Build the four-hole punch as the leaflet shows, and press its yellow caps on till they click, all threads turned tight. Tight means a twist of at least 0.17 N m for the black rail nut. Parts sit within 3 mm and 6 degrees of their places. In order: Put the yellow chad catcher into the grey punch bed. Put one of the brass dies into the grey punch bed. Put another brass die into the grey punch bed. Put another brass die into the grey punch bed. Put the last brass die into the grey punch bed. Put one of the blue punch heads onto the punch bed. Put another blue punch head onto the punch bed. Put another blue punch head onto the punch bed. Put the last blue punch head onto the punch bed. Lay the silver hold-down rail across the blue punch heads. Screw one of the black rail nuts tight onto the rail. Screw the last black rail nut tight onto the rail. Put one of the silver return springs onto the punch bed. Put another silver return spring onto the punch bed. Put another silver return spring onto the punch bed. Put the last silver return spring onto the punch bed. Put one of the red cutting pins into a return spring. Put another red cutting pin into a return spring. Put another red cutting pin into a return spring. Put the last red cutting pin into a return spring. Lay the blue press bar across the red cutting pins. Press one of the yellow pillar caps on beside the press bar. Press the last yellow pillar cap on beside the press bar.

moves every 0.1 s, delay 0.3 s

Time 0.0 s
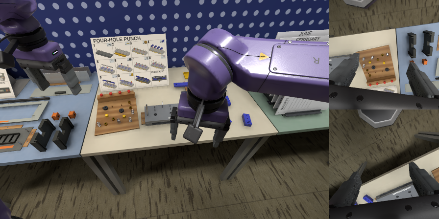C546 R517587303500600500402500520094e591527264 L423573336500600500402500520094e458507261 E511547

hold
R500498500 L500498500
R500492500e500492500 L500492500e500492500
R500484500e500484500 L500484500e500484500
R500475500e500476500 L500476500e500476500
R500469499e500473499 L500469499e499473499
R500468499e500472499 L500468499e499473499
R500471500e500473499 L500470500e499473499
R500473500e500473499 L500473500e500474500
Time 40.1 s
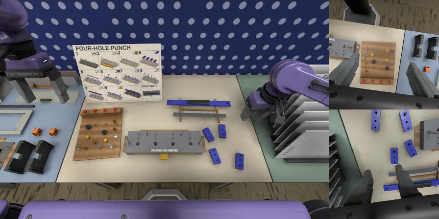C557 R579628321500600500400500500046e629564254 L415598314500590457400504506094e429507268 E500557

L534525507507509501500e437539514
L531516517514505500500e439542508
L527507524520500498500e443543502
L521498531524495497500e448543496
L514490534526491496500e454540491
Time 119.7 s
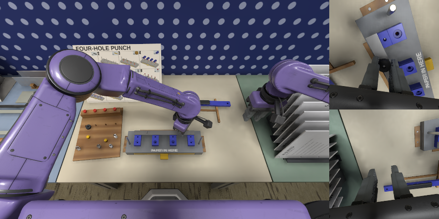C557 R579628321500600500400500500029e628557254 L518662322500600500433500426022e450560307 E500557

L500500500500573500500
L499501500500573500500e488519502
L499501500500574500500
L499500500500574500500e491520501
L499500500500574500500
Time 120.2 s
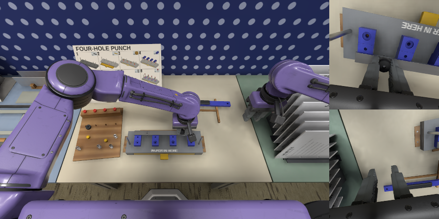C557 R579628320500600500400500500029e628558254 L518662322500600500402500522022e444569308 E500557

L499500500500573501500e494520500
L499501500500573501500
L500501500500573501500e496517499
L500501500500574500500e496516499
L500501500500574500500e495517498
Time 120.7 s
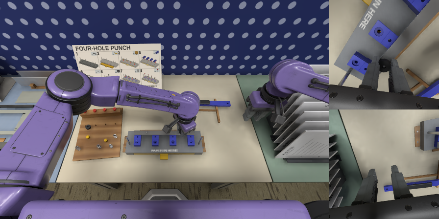C557 R579628320500600500400500500029e628558254 L518662322500600500464500593022e441575309 E500557

L500501500500574500500
L500501500500573500500e497514498
L500501500500573500500e497514498
L500501500500573500500e495516497
L500501500500574500500e496515497
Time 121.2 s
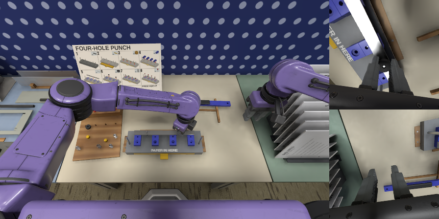C557 R579628320500600500400500500029e628558254 L518662322500600500566500575022e439582308 E500557

L500501500500574500500
L500501500500574500500e497513497
L500501500500574500500e498512497
L500501500500569500500e497514496
L500501500500549500500
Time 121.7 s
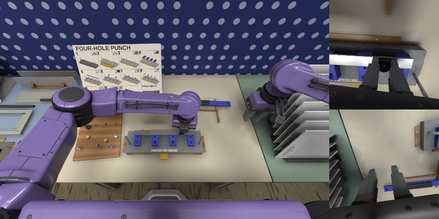C557 R579628320500600500400500500029e628558254 L518662322500600500597500476022e437588307 E500557

L500500500500526500500
hold
hold
hold
L500500500500500500510
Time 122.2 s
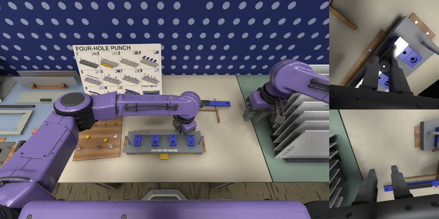C557 R579628321500600500400500500029e628558254 L518662322500600500545500411022e437592306 E500557

L500500500500500500509
hold
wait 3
L500500500500496500500
L499500500500476500500e500497501
L499500500500452500500
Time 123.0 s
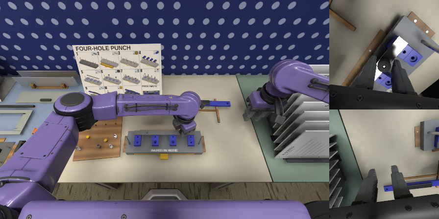C557 R579628320500600500400500500029e628558254 L518662322500600500544500410031e437592306 E500557

L499500500500435500500e502490503
L500500500500428500500e503489503
L500500500500427500500e502491502
L500500500500427500500
L500500499500427500500e502488502
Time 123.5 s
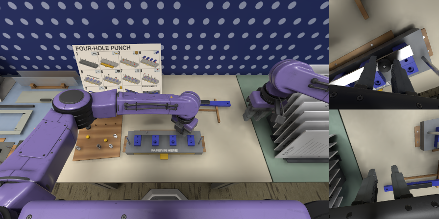C557 R579628320500600500400500500029e628558254 L518662322500600500584500446031e437590307 E500557

L500500500500426500500
L500500500500426500500e503487502
L500499500500426500500
L500500499500427500500e505486502
L500499500500427500500e503486501
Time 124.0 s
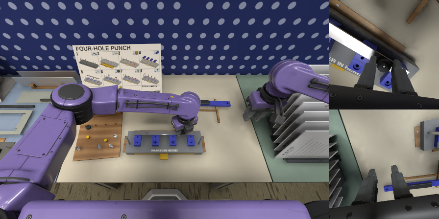C557 R579628320500600500400500500029e628558254 L518662322500600500581500559031e438583308 E500557

L500499500500427500500
L499499500500426499500e504485501
L499500500500427499500
L500500499499427499500e505484501
L500500500499427500500e508484500
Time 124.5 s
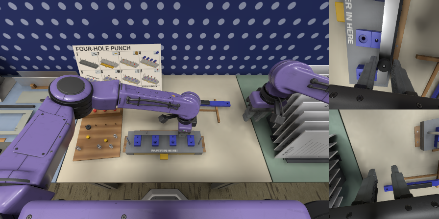C557 R579628320500600500400500500029e628558254 L518663322500600500496500600031e440579309 E500557

L500500500499426500500
L500499501500426500500e510483499
L500500500500426500500
L499500500500427500500e511484498
L499500500500427500500
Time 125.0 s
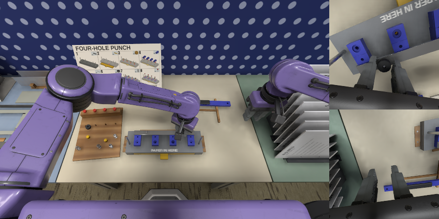C557 R579628320500600500400500500029e628558254 L518662322500600500405500533031e444569308 E500557

L500499500500427500500e512482496
L500499499500431500500
L500499499500451500500
L500500500500474500469
hold
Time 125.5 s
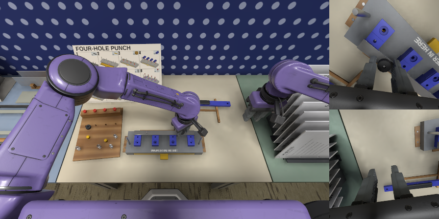C557 R579628320500600500400500500029e628558254 L518662322500600500427500432031e449561307 E500557

L500500500
hold
L500500500500504500500
L500500500500524500500e492509503
L500500500500548500500
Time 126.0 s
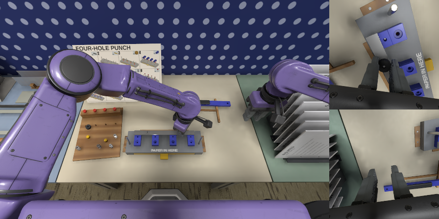C557 R579628321500600500400500500029e628558254 L518662322500600500444500417024e451559306 E500557

L500500500500565499500e484519505
L500500500500572499500e486522505
L500500500500573500500
L500500500500573500500e486521503
L500500500500573500500
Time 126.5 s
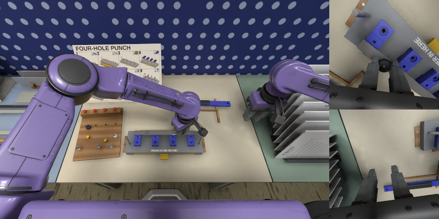C557 R579628320500600500400500500029e628557254 L518662322500600500409500458024e448562307 E500557

L500500500500574500500e488522501
L500500500500574500500
L500500500500574500500e490518500
L500500500500573500500e494518500
L500500500500573500500
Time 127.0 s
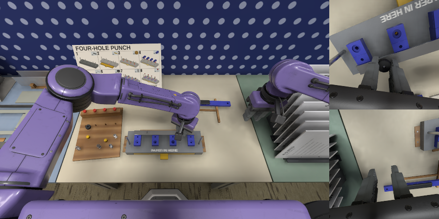C557 R579628320500600500400500500029e628558254 L518662322500600500421500561023e443571309 E500557

L500500500500573500500e495517499
L500500500500574500500
L500500500500574500500e495517498
L500500500500574500500
L500500500500573500500e497515498
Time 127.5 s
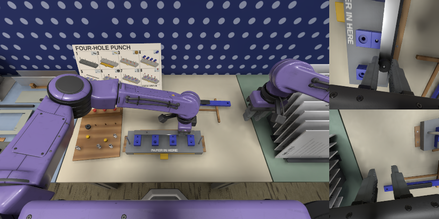C557 R579628320500600500400500500029e628558254 L518662322500600500518500598023e440578309 E500557

L500500500500573500500e498514498
L500500500500573500500e497516497
L500500500500574500500
L500500500500574500500e498513497
L500500500500573500500
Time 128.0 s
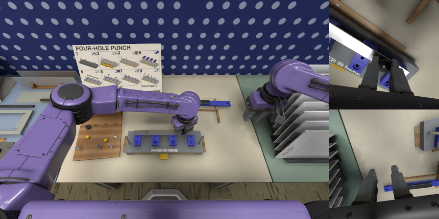C557 R579628320500600500400500500029e628558254 L518662322500600499598500519023e438586308 E500557

L500500500501573500500e498513497
L500500500501569500500
L499500500500550500500e498510497
hold
hold
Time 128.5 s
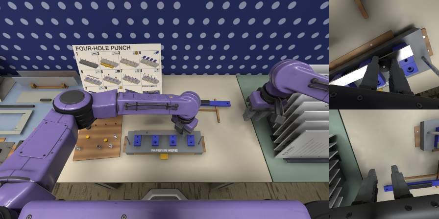C557 R579628320500600500400500500029e628558254 L518662322500600500563500422023e437591306 E500557

hold
hold
L500500500500500500510
L500500500500500500507
L500500500500496500500
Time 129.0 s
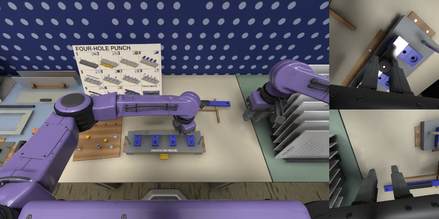C557 R579628320500600500400500500029e628558254 L518663322500600500544500410024e436593306 E500557

L500500499500476500500
L500500499500453500500e501493502
L500500499500435500500
L500499500500428500500e502490503
L500499500500427500500
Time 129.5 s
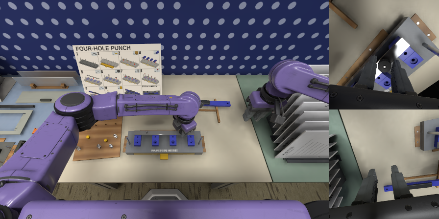C557 R579628320500600500400500500029e628558254 L518663322500600500556500417031e437592306 E500557

L500500500500427500500e501491502
L500500500500427500500
L500500500500426500500e503489502
L499500500500426500500
L500500500500426500500e503487502
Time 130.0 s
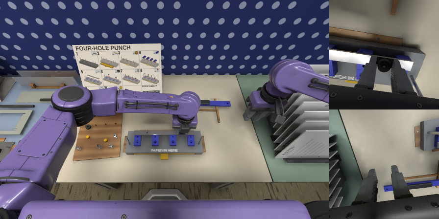C557 R579628320500600500400500500029e628558254 L518662322500600500600500508031e437587307 E500557

L500500500500427500500
L500499500500427500500e504488501
L500499500500427500500
L499500500499426500500e505486501
L500500500500426500500e507485501
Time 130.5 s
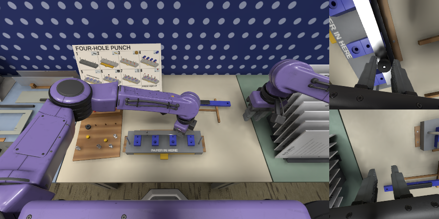C557 R579628320500600500400500500029e628558254 L518662322500600500529500596031e439580308 E500557

L500500500500427500500
L500499500500427500500e507483500
L500499500500427499500
L500500500500426499500e507483499
L500500499500427499500
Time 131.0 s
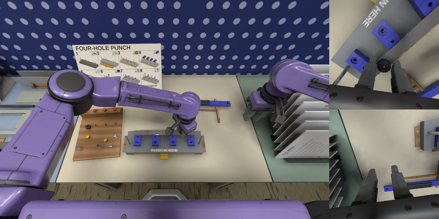C557 R579628320500600500400500500029e628558254 L518662322500600500436500577031e442575309 E500557

L499500500500427500500e510484498
L500499500500427500500
L500500500500426500500e512482496
L500500500500430499500
L499500500500451499500
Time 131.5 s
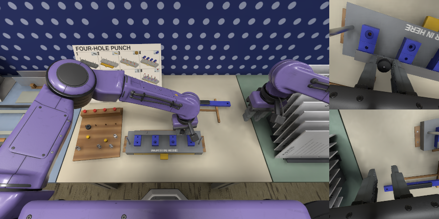C557 R579628320500600500400500500029e628558254 L518663322500600501402500479031e446567308 E500557

L499499500500474500469
hold
hold
hold
L500500500500505500500
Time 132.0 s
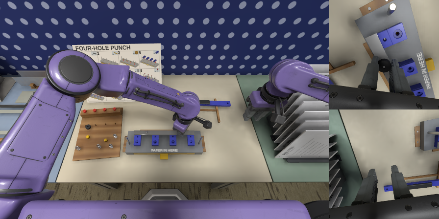C557 R579628320500600500400500500029e628558254 L518662322500600500444500417024e450559306 E500557

L500500500500525500500e493510503
L500500500500548500500
L500500500500565500500e484520505
L500500500500572500500
L500500500500573500500e488523504
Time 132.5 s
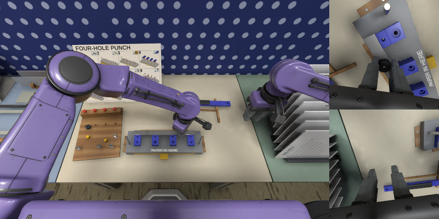C557 R579628321500600500400500500029e628558254 L518662322500600501433500426024e450560307 E500557

L500500500500573500500
L500500500500573501500e489520503
L500500500500573501500
L500500500500573501500e490520500
L500500500500574501500
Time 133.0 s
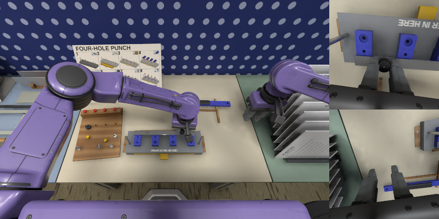C557 R579628320500600500400500500029e628558254 L518663322501600500405500533024e443570309 E500557

L500500500500574500500e492520499
L500500500500574500500
L500500500500573500500e494517499
L500500500500573500500
L500500500500573500500e494517498
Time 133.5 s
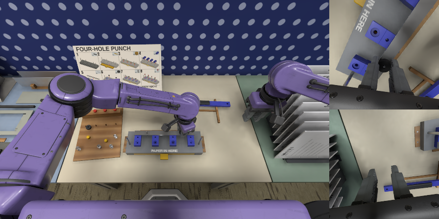C557 R579629320500600500400500500029e628558255 L518664322500600500475500597024e441577309 E500557

L500500500500574500500
L500500500500574500500e497514498
L500500500500574500500e498513498
L500500500500573500500e497515497
L500500500500573500500
